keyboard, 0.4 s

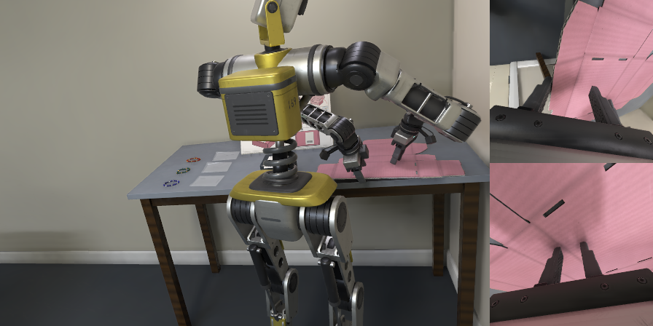R 459 553 1274, -28 92 27, -69 1 -73, 30. L 304 531 1162, 34 87 36, 30 -46 83, 61. Base. Camera 571, -6 35 94, 98 17 0

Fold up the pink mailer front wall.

L> d12 r27 w33 k5 j1 x1
